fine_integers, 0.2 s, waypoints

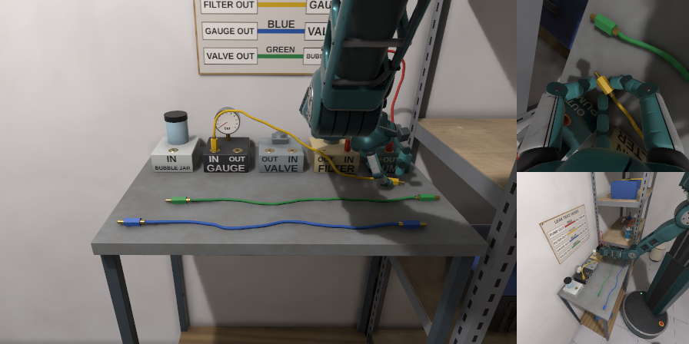R 279 -452 23, -34 -37 -87, 59 64 -50, 25, tips 0 -21 153, 19 11 153, -18 11 152. Base. Camera -38 253 384, 66 -61 -45, -68 -73 0
27883,-45166,2341,-10431,-26645,7147,2543,0,-2050,15251,1865,1077,15251,-1820,1051,15232,0,0,0

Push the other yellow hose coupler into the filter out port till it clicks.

27938,-45199,2108,-10429,-26665,7183,1685,0,-1544,15250,1414,776,15252,-1487,890,15229,-19,0,-3
